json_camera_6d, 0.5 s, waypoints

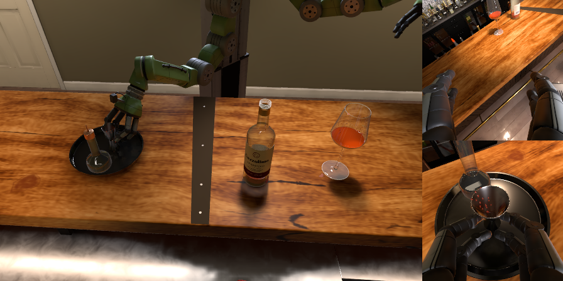R -320 -10 1068, -42 91 7, -80 -40 44, 22, tips 19 -20 146, 18 18 146, -18 10 144, -18 -10 144. L 755 -392 1153, -38 92 -10, -71 -22 66, 126, tips 18 74 147, 18 -74 147, -18 -74 147, -18 74 147. Camera 1851, -1 -73 -68
{"right": {"position": [-0.320, -0.010, 1.068], "rotation": [-0.427, -0.128, -0.895, -0.803, -0.401, 0.440], "gripper": 0.022, "thumb": [0.019, -0.020, 0.146], "index": [0.018, 0.018, 0.146], "middle": [-0.018, 0.010, 0.144], "ring": [-0.018, -0.010, 0.144]}, "left": {"position": [0.755, -0.392, 1.153], "rotation": [-0.587, -0.326, -0.741, -0.714, -0.224, 0.663], "gripper": 0.126, "thumb": [0.018, 0.074, 0.147], "index": [0.018, -0.074, 0.147], "middle": [-0.018, -0.074, 0.147], "ring": [-0.018, 0.074, 0.147]}}

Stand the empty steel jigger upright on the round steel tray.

{"right": {"position": [-0.320, -0.011, 1.068], "rotation": [-0.427, -0.127, -0.895, -0.803, -0.401, 0.440], "gripper": 0.036, "thumb": [0.018, -0.026, 0.146], "index": [0.018, 0.026, 0.146], "middle": [-0.018, 0.026, 0.146], "ring": [-0.018, -0.026, 0.146]}, "left": {"position": [0.754, -0.392, 1.153], "rotation": [-0.587, -0.327, -0.741, -0.714, -0.223, 0.664], "gripper": 0.126, "thumb": [0.018, 0.074, 0.147], "index": [0.018, -0.074, 0.147], "middle": [-0.018, -0.074, 0.147], "ring": [-0.018, 0.074, 0.147]}}
